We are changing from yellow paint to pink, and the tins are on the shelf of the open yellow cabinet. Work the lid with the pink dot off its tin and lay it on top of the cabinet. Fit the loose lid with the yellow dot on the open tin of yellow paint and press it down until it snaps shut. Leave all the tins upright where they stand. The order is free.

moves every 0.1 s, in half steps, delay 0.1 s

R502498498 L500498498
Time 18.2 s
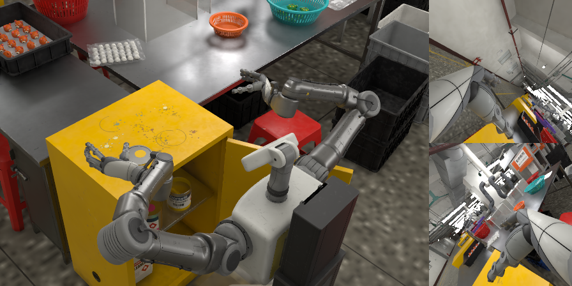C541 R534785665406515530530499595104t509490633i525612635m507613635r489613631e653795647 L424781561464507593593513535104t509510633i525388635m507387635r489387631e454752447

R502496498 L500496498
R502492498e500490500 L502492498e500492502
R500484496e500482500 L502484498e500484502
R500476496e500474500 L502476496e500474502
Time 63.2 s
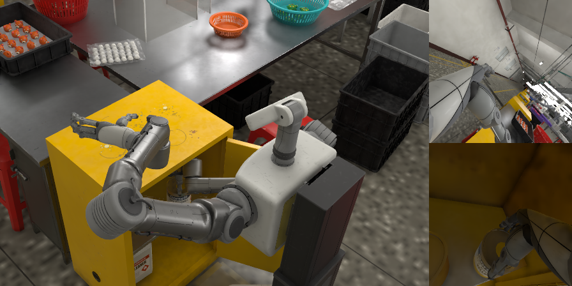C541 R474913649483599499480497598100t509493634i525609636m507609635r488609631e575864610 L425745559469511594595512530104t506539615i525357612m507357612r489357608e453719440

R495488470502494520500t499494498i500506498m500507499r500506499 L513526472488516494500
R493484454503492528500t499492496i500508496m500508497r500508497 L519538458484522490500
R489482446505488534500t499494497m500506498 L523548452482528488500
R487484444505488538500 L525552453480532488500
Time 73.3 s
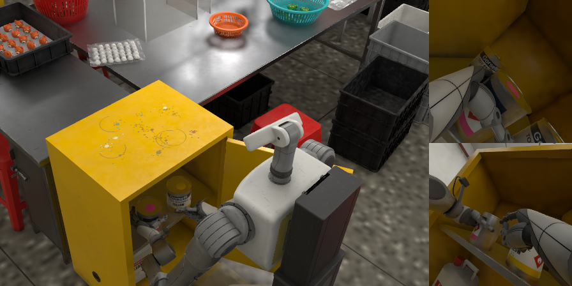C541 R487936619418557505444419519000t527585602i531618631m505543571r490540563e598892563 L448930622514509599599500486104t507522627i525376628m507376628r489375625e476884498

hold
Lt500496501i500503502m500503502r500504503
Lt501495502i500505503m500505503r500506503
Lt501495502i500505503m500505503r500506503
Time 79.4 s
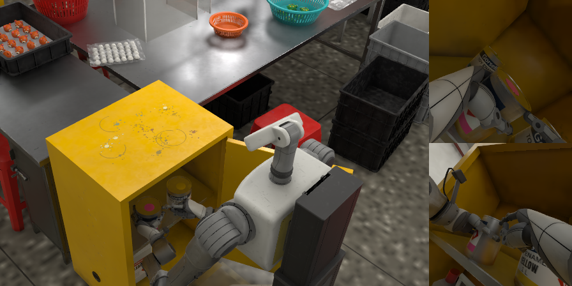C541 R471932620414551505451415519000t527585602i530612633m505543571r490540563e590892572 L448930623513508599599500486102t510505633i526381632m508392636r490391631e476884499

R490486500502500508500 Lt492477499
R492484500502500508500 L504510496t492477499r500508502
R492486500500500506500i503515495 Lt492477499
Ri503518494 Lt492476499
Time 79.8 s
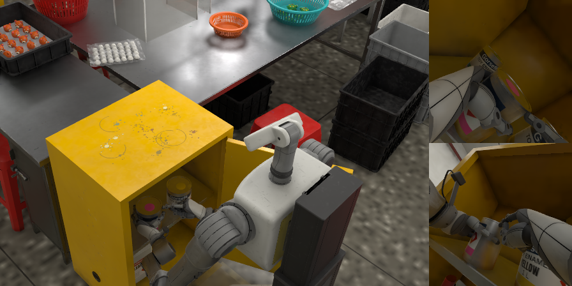C541 R470931620412548506454413519000t527585602i529606635m505543571r490540563e589892573 L448930623514509599599500486102t509506633i526382632m508393636r490391632e476884499

R494488500i504521493 Lt492476499r500507501
Ri504523492 Lt492476499
Ri504524491 Lt492476499i497534507
R494488498502498504500i504526489 Lt492476499
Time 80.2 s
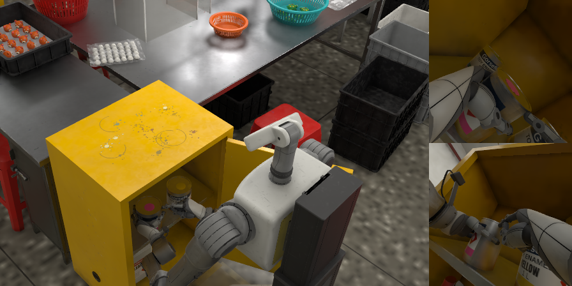C541 R470931620413548506454413519000t527585602i530607635m505543571r490540563e589892573 L448930623514509599599499486103t509506633i526381632m508392636r490391632e476884499

R492484500502498508500i504527488 L504512496t492476499
R492482500500500510500i505528488e494500508 Lt492476499
Ri505529487e496500506 Lt499470500i498529507m499518499r499505501
Ri505531486 L504514494t499470500
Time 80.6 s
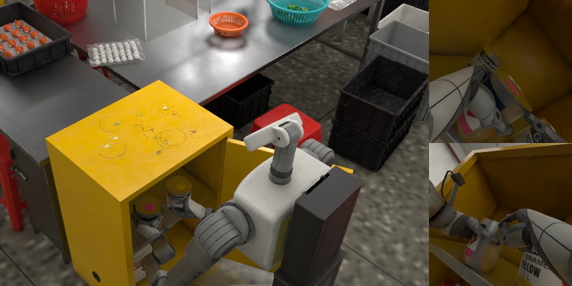C541 R470931620411546506456412519000t527585602i529606635m505543571r490540563e588892574 L448930623514508599599499486102t509506633i526381632m508393636r490391632e476884499

Ri505532485 Lt499470500
Ri506534484 Lt499470500
R494482498i506536483 Lt499470500
R492478498502498510500i506537482 Lt499470500
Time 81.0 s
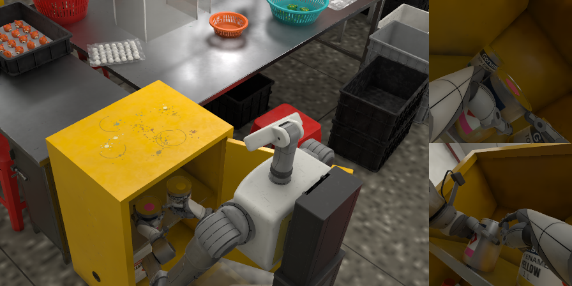C541 R470930620411545506457412519000t527585602i532622629m505543571r490540563e588892574 L448930623514509599599499486103t510505633i527381632m508392636r490390631e476884499

R492484500i502517491 L502512496t499470500
R498496502500500504500i498489507 Lt499470500
Ri497483511 Lt499470500
Ri497486508 Lt499470500
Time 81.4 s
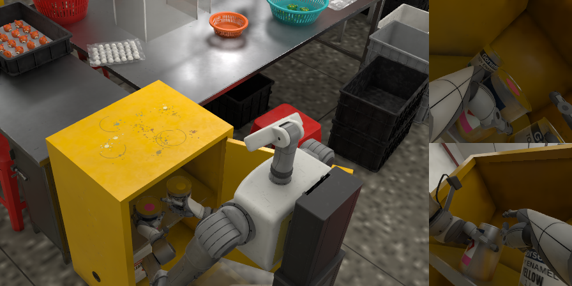C541 R468928620409542505460410518000t527585602i533631625m505543571r490540563e587892574 L448930623514509599599499486103t510505633i527380632m508392636r490390631e476884499

Ri498489505 Lt499470500
R506504500500500498500i499492503 L502510496t499470500
R518508500500500494500 L502508498t499470500
R528512503500500490500i500498501 L502506498t499470500
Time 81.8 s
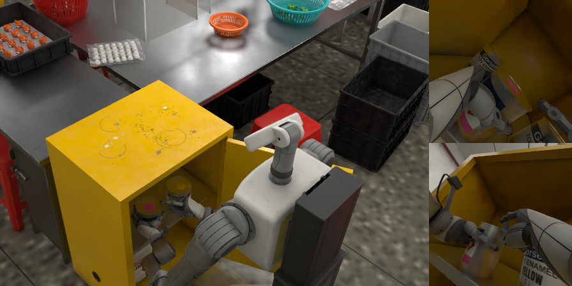C541 R471929620411544505457411518000t527585602i531619630m505543571r490540563e589892574 L448930623514509599599499486103t510505633i527380632m508391636r489390631e476884499

R530512503498500488500 Lt500470500
R526518501498500488500 Lt500470500
R520522500500500486500 Lt500470500
R512526500500500486500 Lt500470500
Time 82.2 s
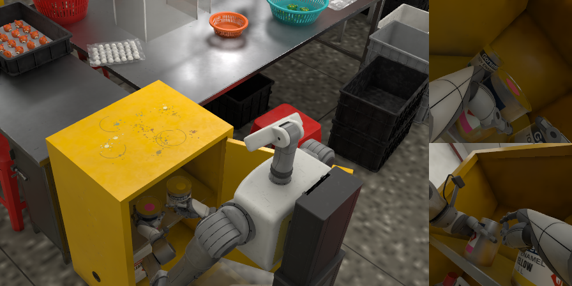C541 R476934620415553505449416518000t527585602i531619631m505543571r490540563e595892574 L448930623514509599599499486103t510505633i527380632m508391636r489390631e476884499

R508524500498500488500 Lt500470500i497530507
R506518500498500490500 Lt500470500
R504508500 Lt500470500
Lt499470500i497529507
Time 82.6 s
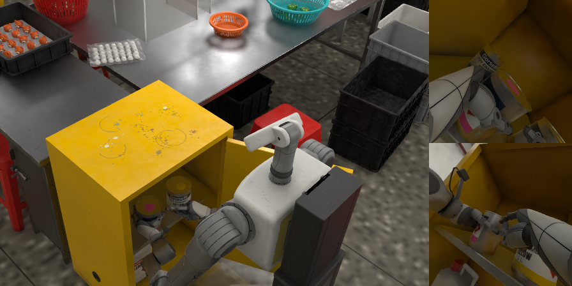C541 R477937620418558505444419519000t527585602i531619631m505543571r490540563e596892575 L448930623514509599599500486103t510505633i526381632m508391636r489390631e476884499

Lt499470500
Lt499470500
R494498500 Lt499470500
R484494500 Lt499470500
R478494500 Lt499470500
R480496502 Lt499470500
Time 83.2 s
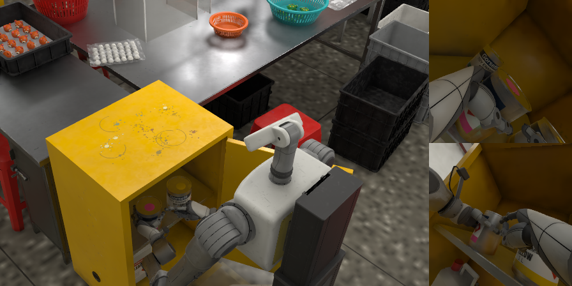C541 R475937620418557505444419519000t527585602i531619631m505543571r490540563e594892575 L448930623514509599599500486103t510505633i526381632m508391636r489390631e476884499

R484498502 Lt499470500
R488498500 Lt499470500r501506501
R488498500 Lt499470500
Ri500501500 Lt499470500
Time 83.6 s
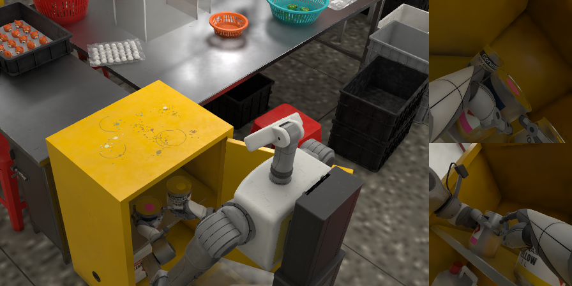C541 R472936621418557505445419519000t527585602i531618631m505543571r490540563e592892575 L448930623514509599599500486103t510505633i526380632m508391636r489390631e476884499

R492500500 L504506498t499470500
Lt499470500
Ri500503499 Lt499470500
R494498500 Lt499470500
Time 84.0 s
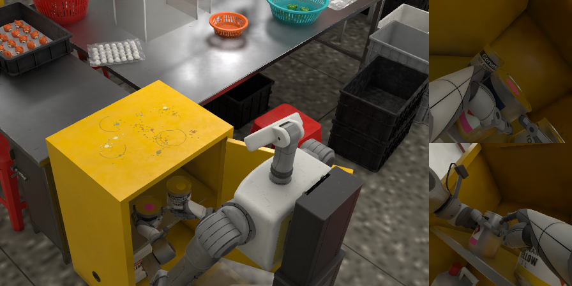C541 R472936621417556505446418519000t527585602i531617632m505543571r490540563e592892575 L447930623514509599599500486103t510505633i526380632m508391636r489389631e476884499

R494494500 Lt499470500
R496488500i501504499 Lt499470500
R496486498i501505498 Lt499470500
R496486498500500500500 L504508498500500504500t499470500
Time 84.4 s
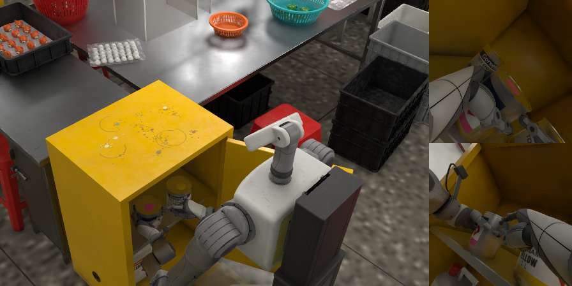C541 R472935621418557505445419519000t527585602i530614633m505543571r490540563e593892575 L447930623514509599599500486103t510505633i526380632m508391636r490389631e476884499

R494488500500500504500 Lt499470500
R492488500500500506500i501508497 L504510496500500506500t499470500
R492490500500500506500i501508497 Lt499470500
R492488500500500508500i500509497 L504512498500502506500t498470500
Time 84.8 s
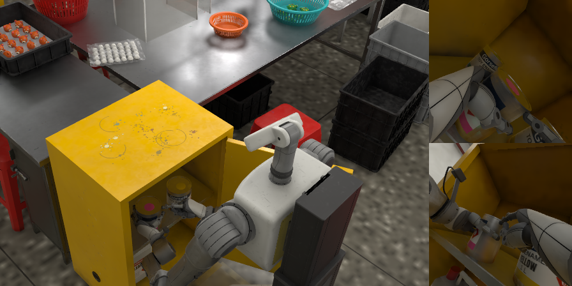C541 R471933621416554505448417519000t527585602i531615632m505543571r490540563e592892575 L447930623513508599599501486103t510505633i526380632m507391636r489390631e476884500

R492488502502500508500i501511496 L504512498500502508500t498470500
R492486502502500508500 L504514496500500510500t498471500
R494484500500500510500i501513495 L506514494502500510500t499470500r500506501
R496484500i502517493 L508516494t499470500
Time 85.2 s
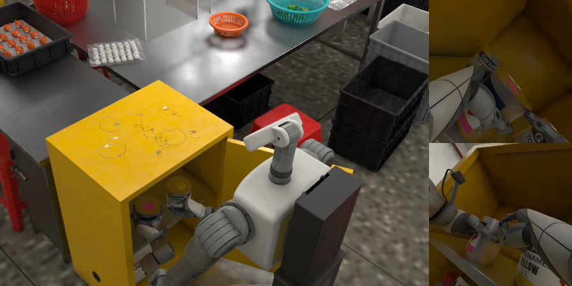C541 R470932621413549505452414518000t527585602i530609634m505543571r490540563e590892575 L447930624514508599599502486103t510505633i526380631m507391636r489390631e475883500

R496486500500500506500 Lt499471500
R500498500i501501500 L508516494500500508500t499471500
Ri500493503 Lt499471500
Lt499471499
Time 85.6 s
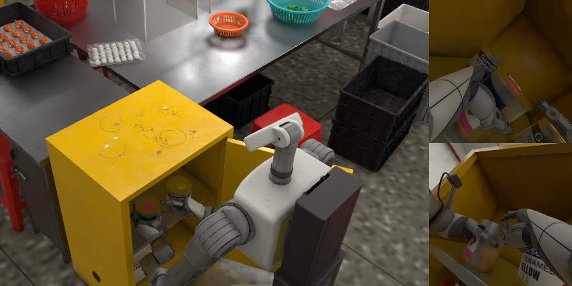C541 R470930621412547505455413518000t527585602i532624629m505543571r490540563e589892575 L447930624514508599599503486102t510505633i526380632m507391636r489390631e475883501

R506500500500500498500i499495502 Lt499471500
R514502500500500492500 Lt499471500r500506501
R522504500498500486500 Lt499471500
R524506503498500484500 Lt499471500
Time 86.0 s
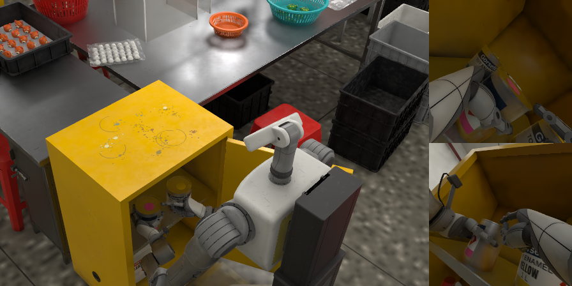C541 R471931621414550505451415518000t527585602i531619631m505543571r490540563e593892575 L447930624514508599599503486103t510505633i526380631m507391636r489390631e475883501

R520514502500500488500 Lt499471500
R510528500500500492500 Lt499471500
R498530500 Lt499471499
R484516502 Lt499471500
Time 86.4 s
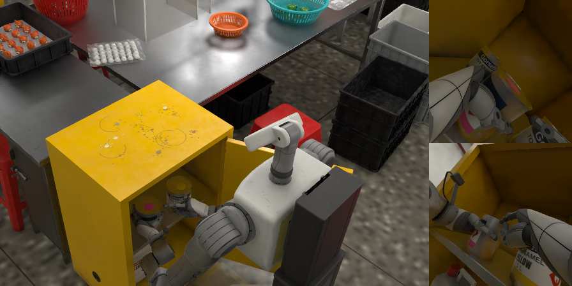C541 R474936621418557505445419519000t527585602i531619631m505543571r490540563e594892575 L447930624514508599599504485103t510505633i526380631m507391636r489390631e475883501

R478504502 Lt499471500
R480500500 Lt499471500
R486498500 Lt499471500
Lt499471500r500506501
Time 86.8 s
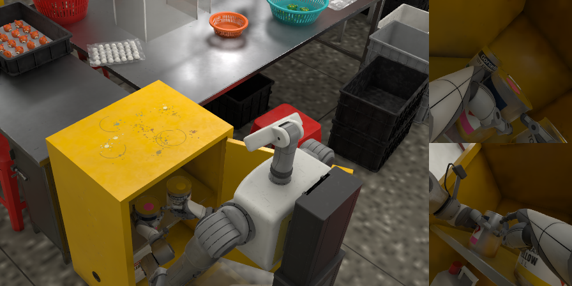C541 R472936621418556505445418519000t527585602i531618631m505543571r490540563e591892576 L447930623514508599599503486103t510505633i526380631m507391636r489391631e475883501

Lt499471500
Ri501502499 L510512494t499471500
Lt499471500
R490496500i501503499 Lt499471500
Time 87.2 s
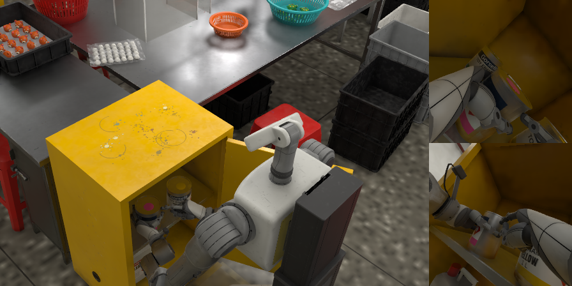C541 R471936621417555505446418519000t527585602i530617632m505543571r490540563e591892576 L447930623514508599599504486103t510504633i526379631m507391636r489390631e475883501

R492492500 Lt499471500
R492490500 Lt499471500
R492488500i502506498 Lt499471500
R490486500500500498500 Lt499471500
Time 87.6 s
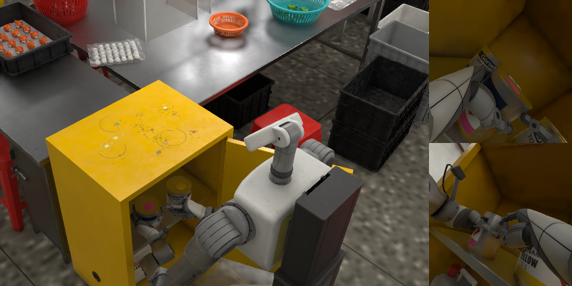C541 R471935621417556505446418519000t527585602i530613633m505543571r490540563e591892576 L447930623514508599599504486103t510504633i526379631m507391636r489390631e475883501

R490486500500500502500 L508512494t499471500
R490486500500500504500i502509497 Lt499471500
R488488500500500506500i502511497 Lt499471500
R488488500502500508500i502513496 Lt499471500
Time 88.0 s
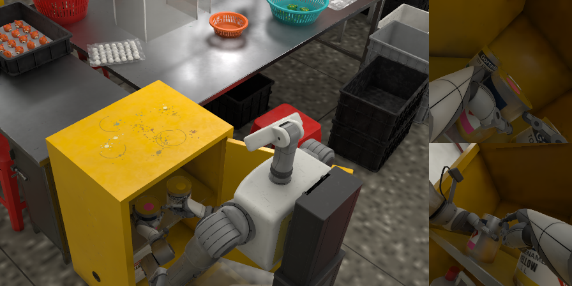C541 R470933622415553505449416519000t527585602i530610634m505543571r490540563e591892576 L447930623514508599599504486103t510504633i526379631m507391636r489390631e475883501

R488486500502500508500i502514495 Lt499471500
R486486500500500506500i502514495 Lt499471500
R486486500500500506500i502516494 L508514494t499471500
R488486500500500506500 Lt499471500
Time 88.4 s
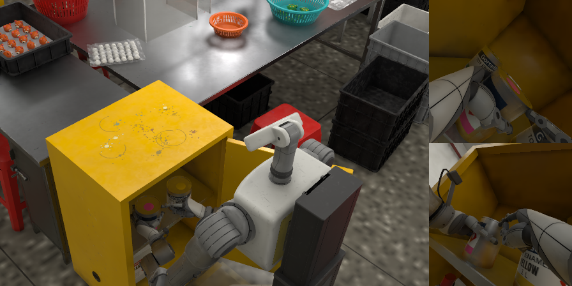C541 R470932621413549506453414519000t527585602i530608634m505543571r490540563e589892575 L447930623514508599599504486103t510504633i526379631m507391636r489390631e475883501

Ri502520493 Lt499471500
Ri502523491 Lt499471500
Ri502525491 Lt499471500
Ri502526490 Lt499471500
